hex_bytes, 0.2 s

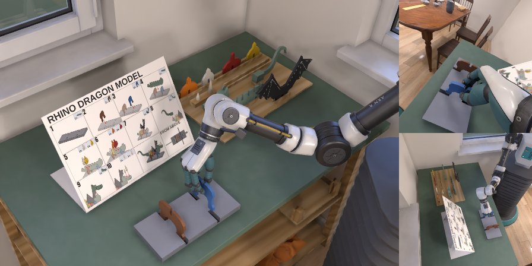R 45 1054 876, 17 97 -20, -77 1 -64, 5, tips 15 37 125, 23 57 125, 6 58 125, -10 41 63, -21 39 57. Base. Camera 1152, 2 70 72, 100 -3 0

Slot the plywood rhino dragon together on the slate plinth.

8077F085F7C67F47F0FFF800800800800800800800800800800800800800800800800800800
